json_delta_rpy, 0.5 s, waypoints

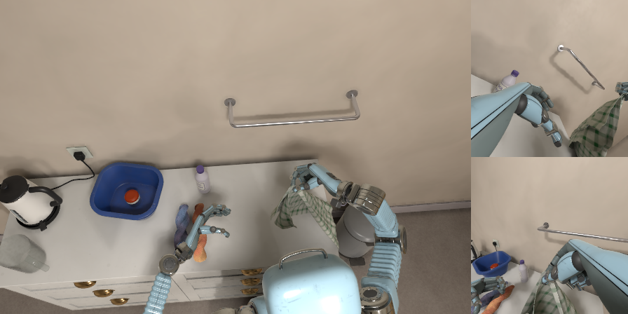R 440 -52 1223, -16 61 -77, 97 26 0, 0, tips 18 78 126, 18 96 125, 7 71 70, -10 65 58, -22 62 51. L 400 184 1041, -10 -98 -19, -100 10 0, 70, tips 16 -45 128, 25 -132 128, 7 -132 127, -11 -133 123, -28 -136 106. Camera -44 156 2232, 52 -2 -86, -7 -100 -2

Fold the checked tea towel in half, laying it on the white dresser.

{"right": {"position": {"x": 0.0, "y": 0.1, "z": 0.1}, "thumb": {"thumb_x": -1.2, "thumb_y": 15.3, "thumb_z": -6.0}, "index": {"index_x": 2.8, "index_y": -16.0, "index_z": -4.6}, "middle": {"middle_x": 0.6, "middle_y": -1.2, "middle_z": -3.0}, "ring": {"ring_x": -0.2, "ring_y": 0.3, "ring_z": 0.0}, "little": {"little_x": 0.6, "little_y": 0.0, "little_z": -0.2}}, "left": {"position": {"x": -0.1, "y": 0.0, "z": 0.0}, "thumb": {"thumb_x": -0.2, "thumb_y": 0.8, "thumb_z": 0.1}, "index": {"index_x": 0.0, "index_y": -0.1, "index_z": 0.0}, "middle": {"middle_x": 0.1, "middle_y": -0.2, "middle_z": 0.0}, "ring": {"ring_x": -0.1, "ring_y": -0.4, "ring_z": 0.1}, "little": {"little_x": 0.0, "little_y": 0.0, "little_z": -0.1}}}
